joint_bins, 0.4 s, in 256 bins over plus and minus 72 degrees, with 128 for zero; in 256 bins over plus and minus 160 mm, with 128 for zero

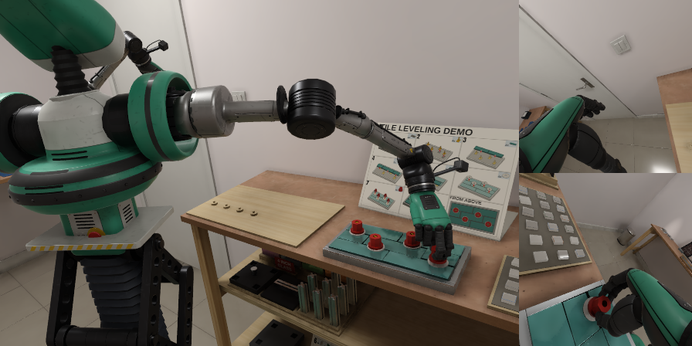R joints 83 97 -124 57 87 -80 136, 67 -768 917, 1 0 -100, -99 -12 -1, 19, tips 15 30 124, 24 66 125, 6 63 124, -9 40 59, -21 40 53. L joints 85 19 -49 87 47 -107 47, 548 61 1294, 0 0 -100, -100 0 0, 96, tips 15 12 123, 21 -106 124, 4 -106 125, -13 -107 122, -28 -104 102. Torso joints 374. Base. Camera -705 -554 1412, 92 21 -33, 18 -97 -13

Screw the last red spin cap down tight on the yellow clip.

128 130 131 131 124 128 127 62 126 115 131 128 136 130 128 134 130 128 128 130 128 128 128 128 128 128 128 128 128 128 255 128 128 128 128 128 128 128 128 128 128 128 128 128 128 128 128 128 128 128
